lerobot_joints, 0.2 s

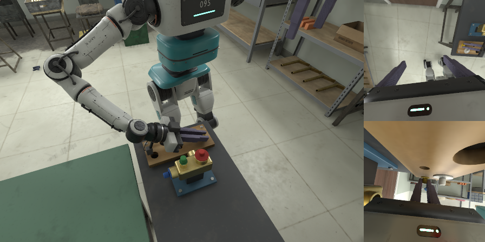R joints 31 71 -63 100 148 -39 80, 426 -186 40, 26 87 -42, -96 29 0, 15. L joints 135 26 -112 80 -51 98 -131, 462 146 374, 0 0 -100, 0 -100 0, 128. Torso joints 356. Base. Camera 762 -489 610, -58 35 -74, 54 84 -2
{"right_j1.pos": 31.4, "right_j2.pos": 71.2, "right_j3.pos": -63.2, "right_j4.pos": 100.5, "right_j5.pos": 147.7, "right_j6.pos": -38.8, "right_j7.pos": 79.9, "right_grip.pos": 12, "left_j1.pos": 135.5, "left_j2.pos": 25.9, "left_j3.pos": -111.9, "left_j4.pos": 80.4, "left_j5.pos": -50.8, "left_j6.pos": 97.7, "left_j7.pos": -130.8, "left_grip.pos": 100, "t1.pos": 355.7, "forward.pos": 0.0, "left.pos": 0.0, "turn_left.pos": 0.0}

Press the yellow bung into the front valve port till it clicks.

{"right_j1.pos": 31.9, "right_j2.pos": 72.0, "right_j3.pos": -63.1, "right_j4.pos": 101.5, "right_j5.pos": 147.5, "right_j6.pos": -38.7, "right_j7.pos": 81.0, "right_grip.pos": 0, "left_j1.pos": 135.5, "left_j2.pos": 25.9, "left_j3.pos": -111.9, "left_j4.pos": 80.5, "left_j5.pos": -50.8, "left_j6.pos": 97.7, "left_j7.pos": -130.8, "left_grip.pos": 100, "t1.pos": 355.7, "forward.pos": 0.0, "left.pos": -0.1, "turn_left.pos": 0.0}
